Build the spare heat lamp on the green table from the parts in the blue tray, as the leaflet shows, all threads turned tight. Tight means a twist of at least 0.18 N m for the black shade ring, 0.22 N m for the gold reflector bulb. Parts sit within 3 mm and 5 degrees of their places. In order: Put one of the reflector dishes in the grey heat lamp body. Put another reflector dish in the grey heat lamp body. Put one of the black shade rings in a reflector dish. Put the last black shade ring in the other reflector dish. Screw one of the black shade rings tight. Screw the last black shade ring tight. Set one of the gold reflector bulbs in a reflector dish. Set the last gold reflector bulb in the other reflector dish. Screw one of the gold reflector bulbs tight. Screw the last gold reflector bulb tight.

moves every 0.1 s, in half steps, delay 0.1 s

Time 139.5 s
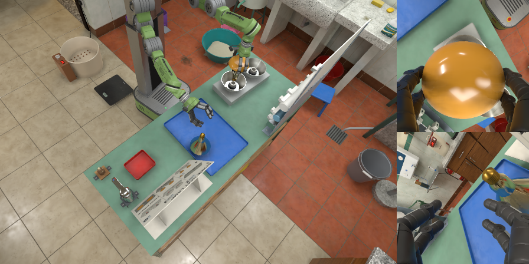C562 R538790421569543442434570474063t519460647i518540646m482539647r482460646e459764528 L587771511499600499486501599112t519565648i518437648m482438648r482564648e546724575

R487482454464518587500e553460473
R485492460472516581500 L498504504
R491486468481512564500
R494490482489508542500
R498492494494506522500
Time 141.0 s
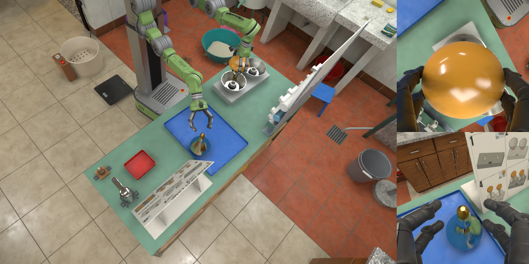C562 R533787409521558421403501474064t519460647i518540646m482539647r482460646e473754521 L588771511500600500485500599112t519565648i518437648m482438648r482564648e545726574

hold
hold
R500506500 L498508504t499476503i501533502m501533502r501464502
R500516496 L498520504t499475503i501534502m501534502r501463502
R500532492 L500536504i501534502m501534502r501463502
R502546488498500502500 L500544504502500500500i501534502m501534502r501463502
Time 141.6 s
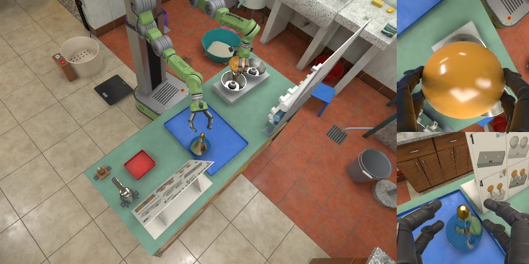C562 R533789408521558421403501475064t519460647i518540646m482539647r482460646e473754520 L588773511500600500485500599112t518565648i518437648m482438648r482564648e545727574

R502554486 L500542506i501534502m501534502r501464502
R504556486 L498534504
R502550488 L498522504
R500536492t500503499i500497500m500497500r500503500 L498512504498508500500
R500522496t500509499i500492500m500492500r500508500 L498504504498548500500
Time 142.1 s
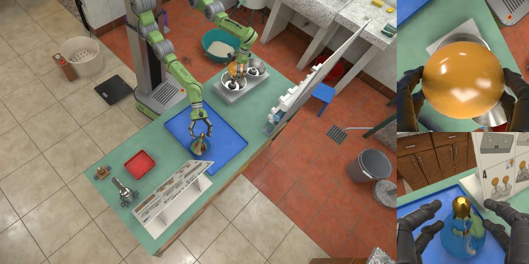C562 R534803404520558421403499475064t519460647i518540646m482539647r482460646e476758516 L588783511500600501485499599112t518565648i518437648m482438648r482564648e545733575

R500514500t500512500i500488500m500488500r500512500 L498502504498592500500
Rt500512500i500488500m500488500r500512500 L498502504498616500500
R500500502t500512500i500488500m500488500r500512500 L498502504498620500500
Rt500505500i500488500m500489500r500511500 L500502504498620500500
Rt500505500i500495500m500499500r500498500 L500502504498620500500
